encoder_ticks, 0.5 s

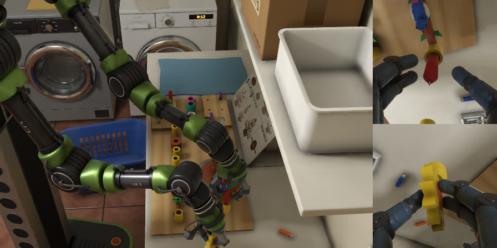R joints 7 19 89 -12 -68 -148, 653 -298 171, 9 13 -99, -82 58 0, 11, tips 0 -15 146, 12 11 146, -12 14 146. L joints -32 43 47 -18 -56 -149, 678 -118 155, -4 -1 -100, 99 -11 -4, 40, tips 0 29 145, 12 -28 146, -12 -28 147. Torso joints 785. Base. Camera 707 -1022 1233, -13 74 -66, 99 17 0
2133,2262,3062,1912,1270,359,11,0,-15,146,12,11,146,-12,14,146,1688,2538,2587,1848,1406,348,40,0,29,145,12,-28,146,-12,-28,147,785,0,0,2048

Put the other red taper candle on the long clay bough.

2132,2262,3064,1912,1268,359,0,0,6,136,12,-4,140,-12,-4,137,1691,2459,2811,1844,1261,340,42,0,30,145,12,-29,146,-12,-29,147,785,0,0,2048
